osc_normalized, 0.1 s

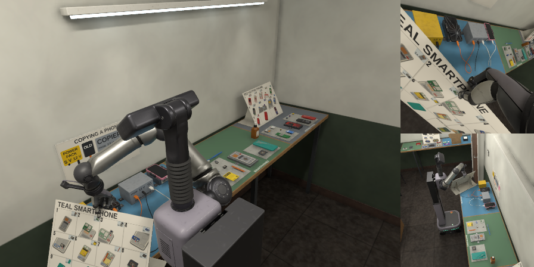R 387 112 246, -16 34 -93, 39 -84 -38, 0, tips 13 34 104, 21 43 106, 4 44 104, -8 34 52. Base. Camera -408 384 917, 63 -64 -44, -73 -68 -5

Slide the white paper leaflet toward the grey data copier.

[-0.019, 0.041, 0.020, 0.000, 0.000, 0.000, 1.00, 0.000, 0.000, 0.000, -0.004, -0.006, 0.000, 0.000, 0.000, 0.000, 0.000, 0.000, 0.000, 0.000, 0.000, 0.000]
